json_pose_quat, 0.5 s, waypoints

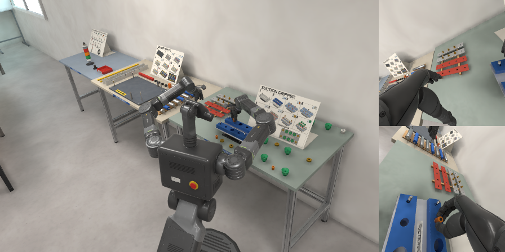R 652 16 941, 1 0 -100, 77 64 1, 8, tips 15 34 124, 23 59 125, 6 56 125, -10 43 56, -22 42 51. L 620 264 1044, 0 0 -100, -100 -9 0, 96, tips 15 12 123, 21 -106 124, 4 -106 125, -13 -107 122, -28 -104 102. Base. Camera -957 -630 2066, 70 44 -55, 47 -88 -11
{"right": {"position": [0.652, 0.016, 0.941], "rotation": [0.002, 0.423, 0.906, 0.003], "gripper": 0.008, "thumb": [0.015, 0.034, 0.124], "index": [0.023, 0.059, 0.125], "middle": [0.006, 0.056, 0.125], "ring": [-0.010, 0.043, 0.056], "little": [-0.022, 0.042, 0.051]}, "left": {"position": [0.620, 0.264, 1.044], "rotation": [0.000, 0.738, -0.675, 0.001], "gripper": 0.096, "thumb": [0.015, 0.012, 0.123], "index": [0.021, -0.106, 0.124], "middle": [0.004, -0.106, 0.125], "ring": [-0.013, -0.107, 0.122], "little": [-0.028, -0.104, 0.102]}, "base": [0.000, 0.000, 0.000]}

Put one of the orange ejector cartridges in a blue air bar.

{"right": {"position": [0.653, 0.016, 0.937], "gripper": 0.000, "thumb": [0.014, 0.041, 0.122], "index": [0.023, 0.056, 0.124], "middle": [0.006, 0.052, 0.123]}, "left": {"position": [0.621, 0.264, 1.044], "rotation": [0.000, 0.738, -0.675, 0.000]}}
